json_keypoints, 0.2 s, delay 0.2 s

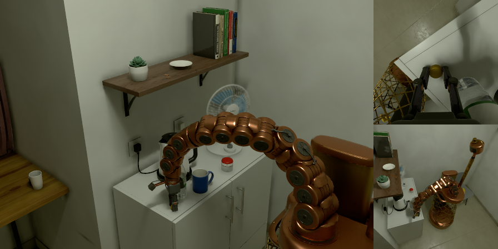R 201 -571 18, 0 0 -100, -50 -87 0, 31. Camera 1157 373 1042, -68 -60 -42, -66 75 -2
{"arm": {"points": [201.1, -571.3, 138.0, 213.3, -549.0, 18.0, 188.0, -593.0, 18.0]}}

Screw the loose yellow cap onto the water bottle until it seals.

{"arm": {"points": [201.2, -571.4, 141.4, 205.7, -562.4, 21.4, 195.8, -579.8, 21.4]}}
